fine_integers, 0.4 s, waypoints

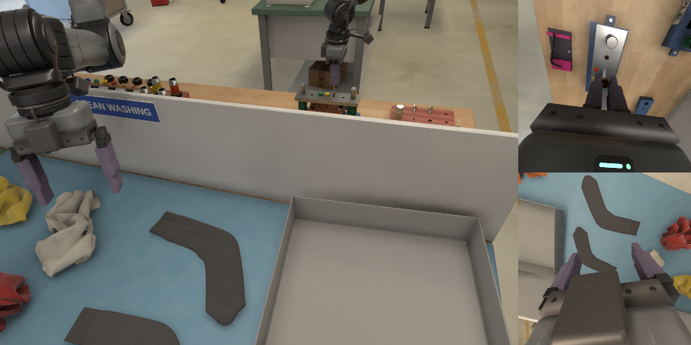R 598 -221 386, 24 0 -97, 0 -100 0, 94. L 21 373 176, 1 -1 -100, 88 -48 1, 14. Base. Camera 1017 15 727, -75 6 -66, 16 98 -9
59795,-22116,38579,-31177,-15,-3846,9400,2065,37290,17596,26978,15909,47,1436,0,0,0

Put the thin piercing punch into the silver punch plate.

59787,-22140,38594,-31177,-15,-3847,9400,2030,37281,14728,26922,15907,41,13,5,6,-4
